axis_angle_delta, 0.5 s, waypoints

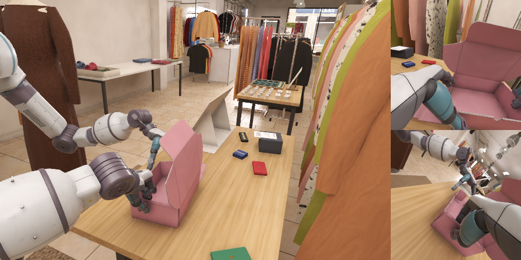R 747 -128 65, 23 12 -97, 15 98 16, 0, tips 23 46 152, 25 73 154, 9 55 79. L 782 102 74, 10 -68 -72, -99 -5 -10, 119, tips 21 12 152, 30 -127 154, 6 -128 154. Base. Camera 885 -743 581, 0 92 -38, 100 1 4

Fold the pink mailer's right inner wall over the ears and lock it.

right position: 0.0 0.2 -1.1; rotation: -0.96 0.27 0.05 5.1; thumb: 0.3 2.8 -1.2; index: 0.5 -3.1 -1.5; middle: 0.0 0.0 0.1
left position: 0.0 0.0 -0.1; rotation: -0.14 0.99 0.08 0.4; gripper: 11.3; thumb: 0.0 -0.1 0.1; index: -0.3 0.8 0.2; middle: 0.2 0.4 0.0
base: 0.0 0.0 0.0
